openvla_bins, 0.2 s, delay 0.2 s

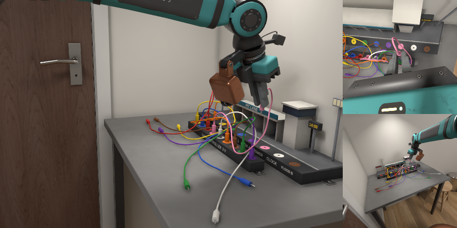R 228 -33 859, 30 83 47, 61 21 -76, 10. Camera 342, 1 -97 -25

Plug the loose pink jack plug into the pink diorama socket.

131 131 131 134 130 121 1
